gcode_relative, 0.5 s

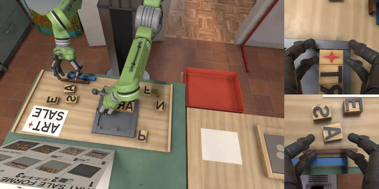R 393 -174 79, 50 0 -87, 0 -100 0, 60, tips 18 -38 147, 18 38 147, -18 38 147, -18 -38 146. L 495 15 47, -12 -52 -85, -99 0 14, 60, tips 18 38 147, 18 -38 146, -18 -33 146, -18 34 146. Base. Camera 802 214 751, -47 -3 -88, -12 99 3

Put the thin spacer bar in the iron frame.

T1 G91 G1 X0.0 Y0.0 Z0.0 A0.0 B0.0 C0.0 S60.1
T2 G91 G1 X-0.3 Y1.9 Z19.7 A0.0 B0.0 C0.5 S59.9
T2 M100 (middle) 0.0 -3.8 1.2
T2 M100 (ring) 0.0 1.9 1.0
